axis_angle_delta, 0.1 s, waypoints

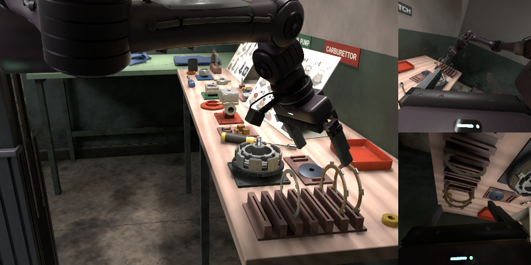R 595 -314 110, 50 6 -87, -30 95 -11, 110. L 344 85 271, 27 -96 -7, -93 -28 25, 110. Base. Camera 284 -906 388, 12 93 -36, 99 -13 -1

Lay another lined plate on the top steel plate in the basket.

right position: 0.3 -0.9 -0.4; rotation: 0.33 0.13 -0.94 10.0
left position: 0.0 0.0 0.0; rotation: -0.01 -0.94 -0.34 0.1
base: 0.0 0.0 -0.1
